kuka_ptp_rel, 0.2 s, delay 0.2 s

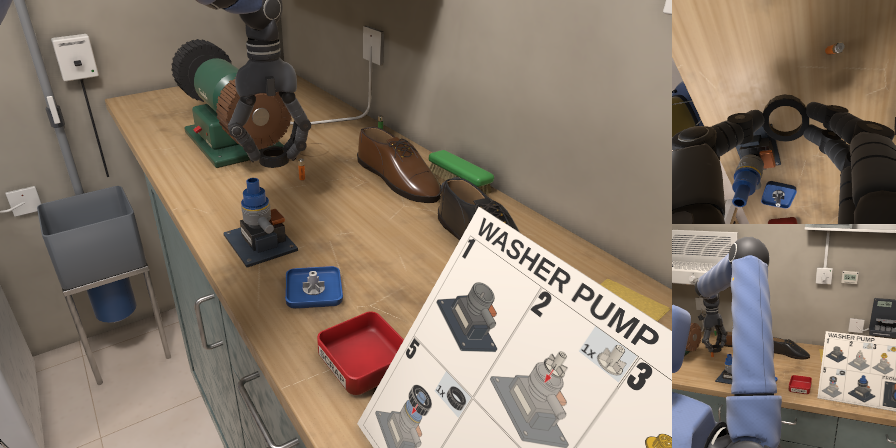R joints 145 -10 -136 87 -33 57 -154, 744 203 123, -1 -1 -100, 98 -22 -1, 48, tips 0 -35 176, 15 35 178, -15 36 178. Torso joints 471. Base. Camera 385 -710 559, 40 74 -53, 87 -49 -2

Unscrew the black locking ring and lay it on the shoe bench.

PTP_REL {A1 -1.72, A2 -0.21, A3 -0.26, A4 1.01, A5 0.46, A6 -2.56, A7 0.63}
GRIP(33.0)
